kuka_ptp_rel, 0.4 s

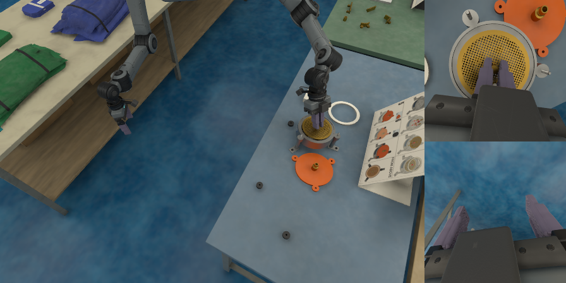R joints 9 -3 14 92 18 -97 53, 483 -325 30, 9 11 -99, -99 -9 -9, 94. L joints 31 49 -21 71 -59 -44 92, 594 526 111, 40 19 -90, 41 -91 0, 13. Torso joints 546. Base. Camera 1257 115 1041, -54 -3 -84, 2 100 -5

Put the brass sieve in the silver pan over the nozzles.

L: PTP_REL {A1 -0.83, A2 -0.46, A3 -1.05, A4 -0.89, A5 3.34, A6 0.46, A7 -1.87}
L: GRIP(0.3)
